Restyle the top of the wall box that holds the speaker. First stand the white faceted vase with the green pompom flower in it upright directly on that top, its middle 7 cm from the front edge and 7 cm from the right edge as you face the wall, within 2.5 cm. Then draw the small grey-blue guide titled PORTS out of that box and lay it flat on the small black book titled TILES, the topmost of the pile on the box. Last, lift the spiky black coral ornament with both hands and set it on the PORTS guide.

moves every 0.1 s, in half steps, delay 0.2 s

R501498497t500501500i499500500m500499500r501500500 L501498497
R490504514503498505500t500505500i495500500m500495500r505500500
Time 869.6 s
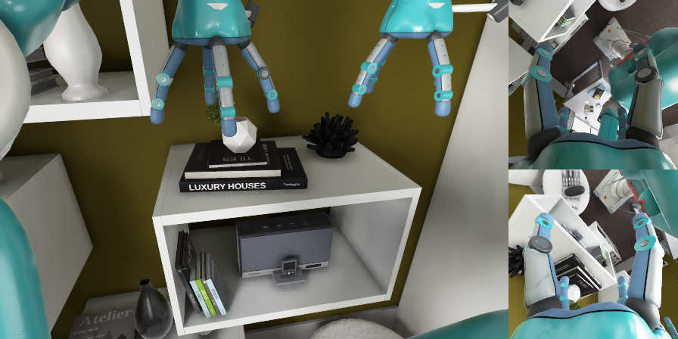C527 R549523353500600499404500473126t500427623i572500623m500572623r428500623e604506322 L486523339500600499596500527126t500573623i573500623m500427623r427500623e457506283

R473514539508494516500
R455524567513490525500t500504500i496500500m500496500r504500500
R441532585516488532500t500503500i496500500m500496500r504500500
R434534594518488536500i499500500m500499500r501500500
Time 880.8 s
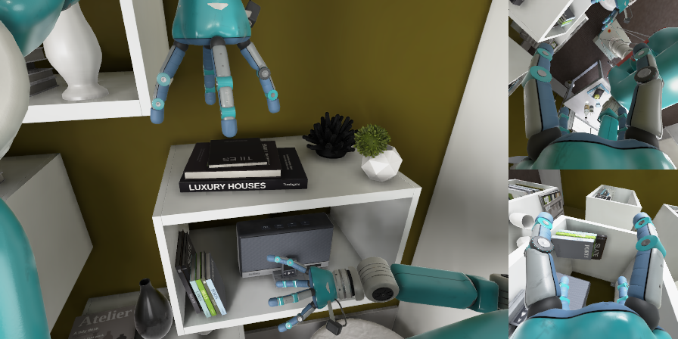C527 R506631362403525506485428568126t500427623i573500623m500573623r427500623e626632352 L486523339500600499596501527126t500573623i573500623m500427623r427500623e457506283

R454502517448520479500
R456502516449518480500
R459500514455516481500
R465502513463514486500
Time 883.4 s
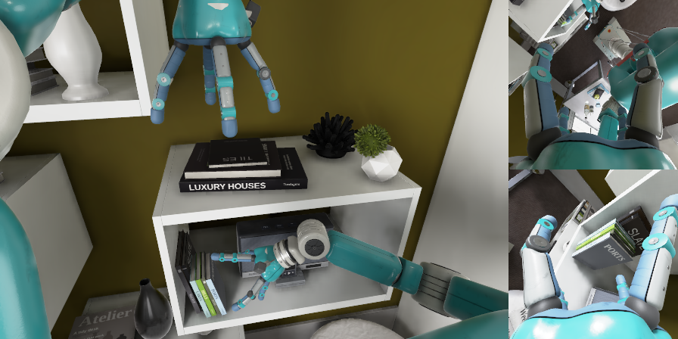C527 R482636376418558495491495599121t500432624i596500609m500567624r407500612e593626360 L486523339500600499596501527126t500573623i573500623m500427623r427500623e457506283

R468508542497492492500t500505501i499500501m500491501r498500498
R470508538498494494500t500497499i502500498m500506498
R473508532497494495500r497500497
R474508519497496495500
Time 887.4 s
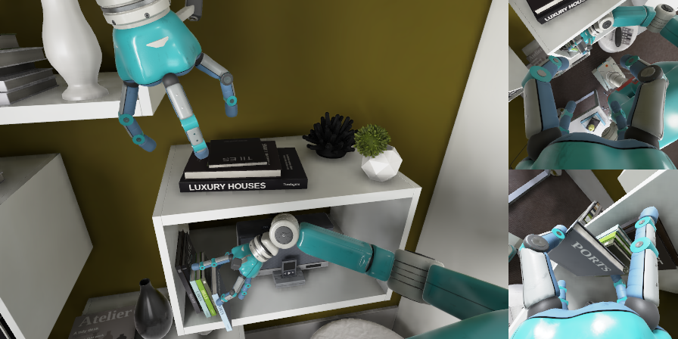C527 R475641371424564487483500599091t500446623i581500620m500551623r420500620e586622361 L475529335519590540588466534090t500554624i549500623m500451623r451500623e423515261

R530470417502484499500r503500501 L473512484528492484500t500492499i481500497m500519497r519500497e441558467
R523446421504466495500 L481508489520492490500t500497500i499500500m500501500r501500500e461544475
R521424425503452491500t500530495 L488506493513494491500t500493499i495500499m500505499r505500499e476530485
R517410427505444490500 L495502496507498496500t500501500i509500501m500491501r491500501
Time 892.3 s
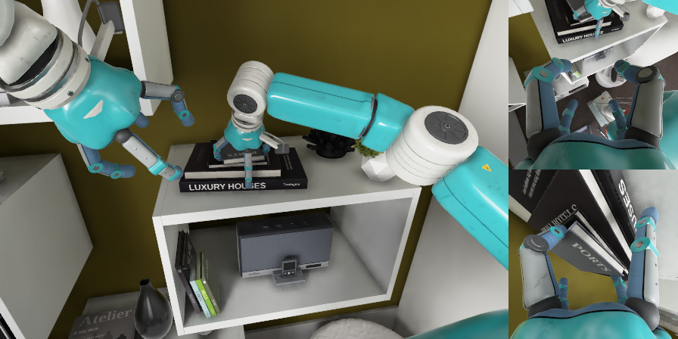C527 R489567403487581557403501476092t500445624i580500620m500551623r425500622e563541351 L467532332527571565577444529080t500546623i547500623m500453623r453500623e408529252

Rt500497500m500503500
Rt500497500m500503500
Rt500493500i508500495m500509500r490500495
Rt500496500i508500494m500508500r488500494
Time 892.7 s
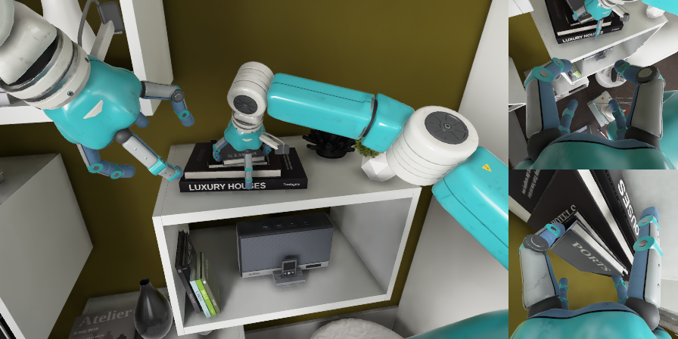C527 R489567403486581557403501476099t500442623i581500620m500555623r425500622e563541351 L467532332527571565577444529080t500546623i547500623m500453623r453500623e408529252

Ri507500495r489500493
Ri507500494r489500492
Ri508500494r490500493
R501496497r493500495
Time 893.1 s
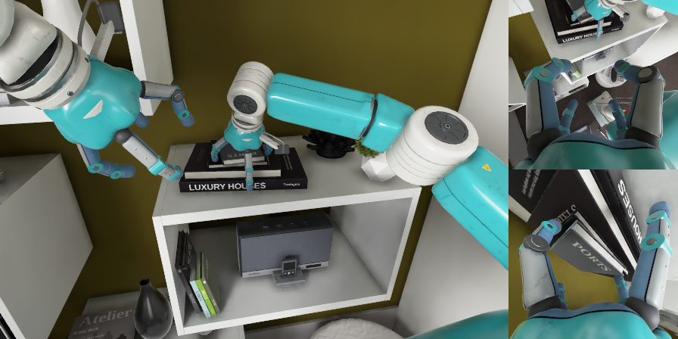C527 R489567403487581557403501476111t500438624i590500614m500562624r412500615e563541351 L467532332527571565577444529080t500546623i547500623m500453623r453500623e408529252

R501492497r496500497
R503482493
R506472487i501500499
R514466484
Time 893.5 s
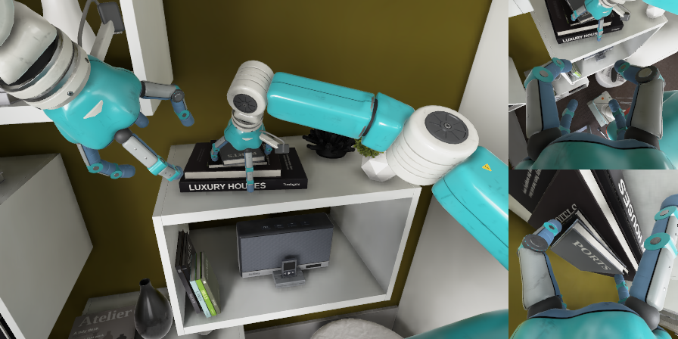C527 R489566402487581557403501476111t500438624i596500609m500562624r404500609e563541350 L467532332527571565577444529080t500546623i547500623m500453623r453500623e408529252

R520466483
R514476489e513482494
R506490494
hold
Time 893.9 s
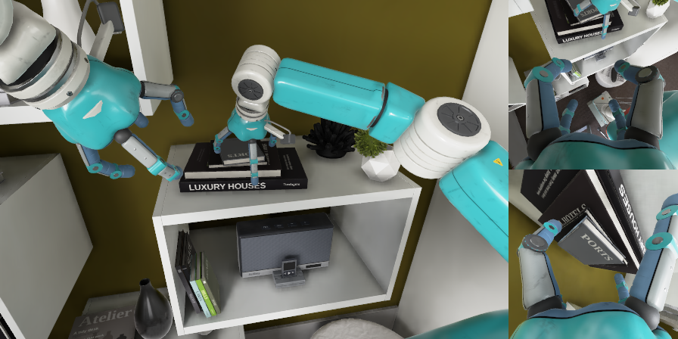C527 R492560399486581557403501476111t500438624i596500608m500562624r404500609e566537349 L467532332527571565577444529080t500546623i547500623m500453623r453500623e408529252

hold
Rt500499500
Rt500498500i497500503m500502500r503500503
R501498497t500495500i489500508m500505500r510500508
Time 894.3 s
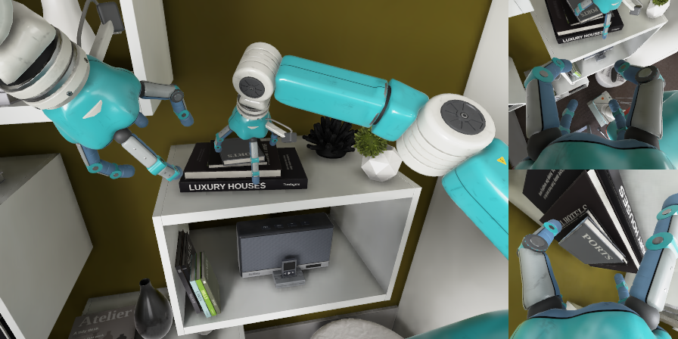C527 R492560399487581557403501476111t500438624i596500608m500562624r404500609e566537349 L467532332527571565577444529080t500546623i547500623m500453623r453500623e408530252

Rt500492500i481500512m500508500r518500512
Rt500493500i480500512m500508500r520500512
Rt500495499
Rt500498500
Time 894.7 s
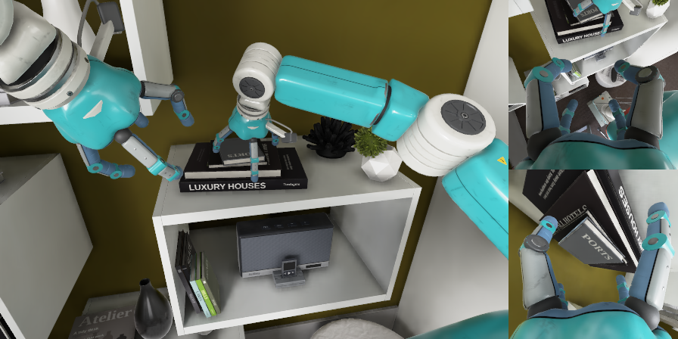C527 R492560399487581557403501476126t500430624i580500619m500571623r420500620e566537349 L467532332527571565577444529080t500546623i547500623m500453623r453500623e408530252

Rt500499500
hold
R506496501t500504500i495500500m500496500r505500500 L504500502
R530490517501496502500t500505500i494500500m500495500r506500500 L520508523508504505500e501498521
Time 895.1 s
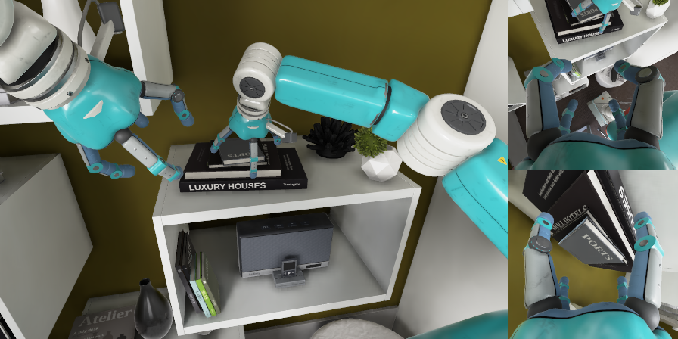C527 R492560399487581557403501476126t500427623i573500623m500573623r427500623e566537349 L467532332527571565577444529080t500546623i547500623m500453623r453500623e408530252

R558484534501490502500 L541518550517508508500e507492536
R585480555502486503500t500503500i496500500m500497500r503500500 L562526574524510511500
R600478564502484503500t500503500i497500500m500496500r503500500 L573530588526512512500
R606474565502484503500t500501500i499500500m500499500r501500500 L575534592527514513500
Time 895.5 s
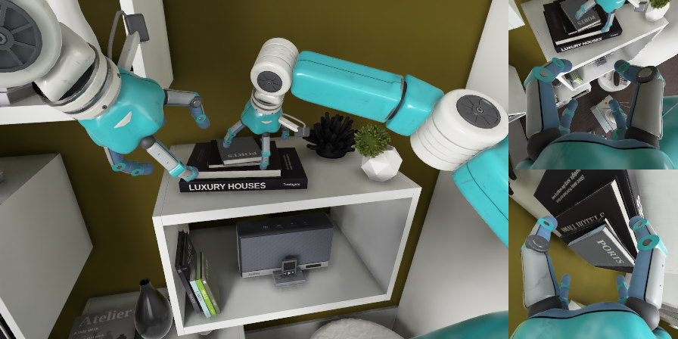C527 R502557406482580557405500470121t500433623i567500623m500567624r433500624e578536354 L474536342527565571581445520080t500546623i547500623m500453623r453500623e410527259

R606472565502482503500t500505502i490500502m500491502r510500502e595506522 L574534590529516515500
R603472565502482503500t500501500i499500500m500499500r501500500e587508513 L573534588529514515500
R606472565503484505500t500504501i493500501m500493501r507500501 L574534590530514514500
R606476562503484505500t500499499i504500499m500503499r497500499 L573534591530514514500
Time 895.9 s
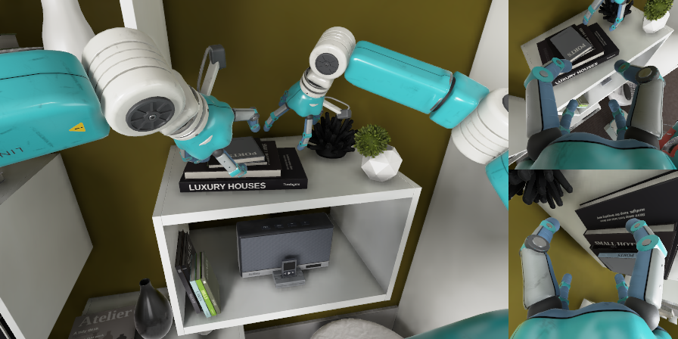C527 R524552421472578556409498458111t500437624i561500624m500561625r439500625e599537359 L490543362528553580588453500080t500546623i547500623m500453623r453500623e419522274

R607480560502484503500t500503500i495500500m500495500r505500500 L572534590527514513500e558498584
R605494545500486504500t500498499i504500499m500504499r496500499 L573534591526514512500e562508589
R600508526498488508500r496500499 L572532590526512512500
R590524504498492511500 L571532585525510510500
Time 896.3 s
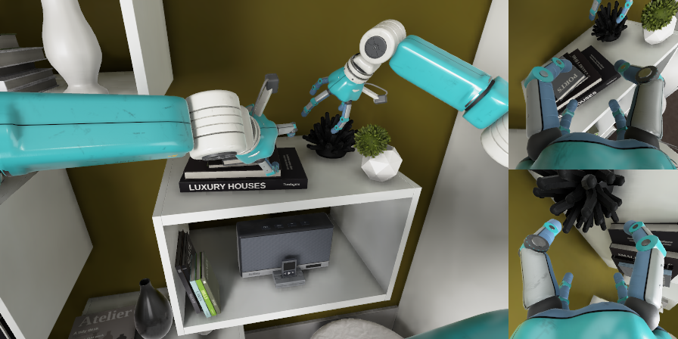C527 R547549434463576553415495448108t500438624i560500624m500560624r440500624e613542361 L506551382533539586591463482080t500546623i547500623m500453623r453500623e431521293

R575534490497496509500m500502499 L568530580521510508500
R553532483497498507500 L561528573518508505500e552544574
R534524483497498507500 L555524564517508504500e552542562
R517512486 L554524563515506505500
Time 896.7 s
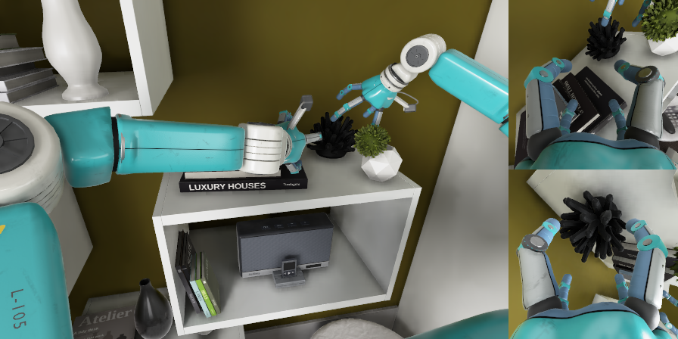C527 R562554434456575550418489445115t500436623i564500623m500564624r436500624e627547360 L520558398537529588592472471080t500546623i547500623m500453623r453500623e440527308

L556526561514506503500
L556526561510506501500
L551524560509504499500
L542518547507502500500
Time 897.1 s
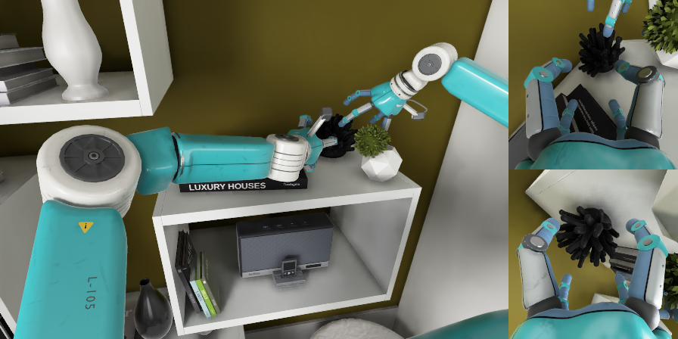C527 R565557432454574549418486444115t500436623i564500623m500564623r436500623e634550358 L533565414541521589590478464080t500546623i547500623m500453623r453500623e455540323

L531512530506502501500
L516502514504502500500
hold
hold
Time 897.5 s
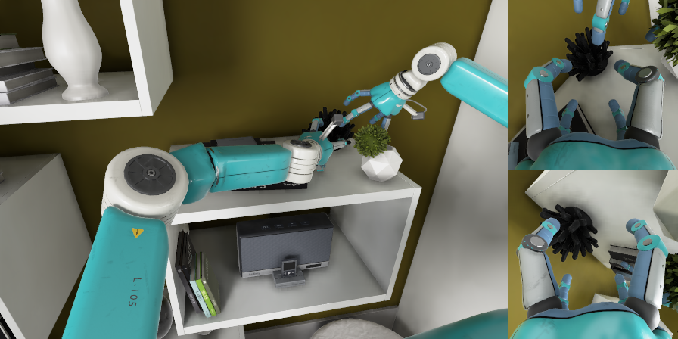C527 R565557432454574549418486444115t500436623i564500623m500564623r436500623e634550358 L540568422542517589590479461080t500546623i547500623m500453623r453500623e463547328

hold
R497504525500510504500 L502498496
R492512550502522506500e473500513
R486520564501528509500e463500517
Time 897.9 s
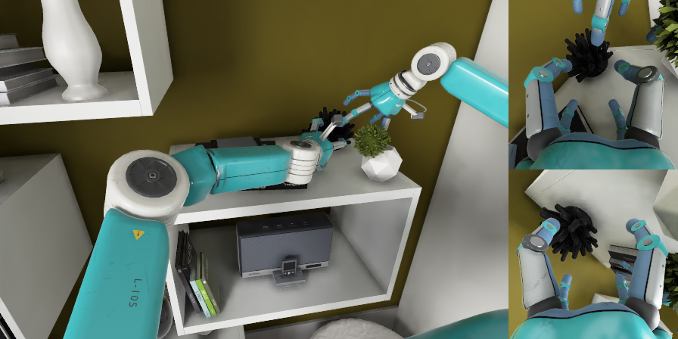C527 R565557434454573550417485446115t500436623i564500623m500564623r436500623e633550359 L540568422542516589590479461080t500546623i547500623m500453623r453500623e463548328

R484520565501526509500
R484524553502518506500
R483526537
R486526526
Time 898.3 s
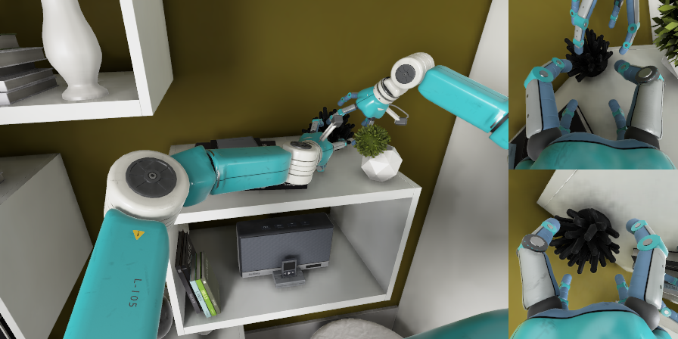C527 R562562447460571557410481461115t500436623i564500623m500564623r436500623e626551362 L540568422542517589590479461080t500546623i547500623m500453623r453500623e463548328

R487522518t500505500i497500500m500496500r503500500
R490516511500500500500t500506500i496500500m500495500r501500500
R493510507i496500500m500495500
R496508505i496500500m500495500
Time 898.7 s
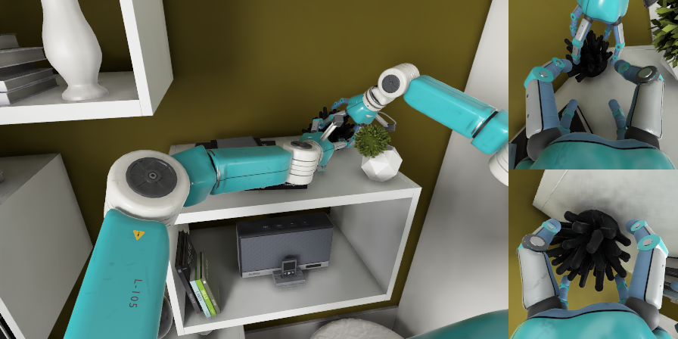C527 R558567453460570559410480462108t500439623i561500623m500561623r434500622e620554365 L540568422542517589590479461080t500546623i547500623m500453623r453500623e463548328

R496506505t500501500i496500500m500495500
R496506505t500501500i496500500m500495500
R496508505t500502500i496500500m500495500
R496508505i496500500m500495500
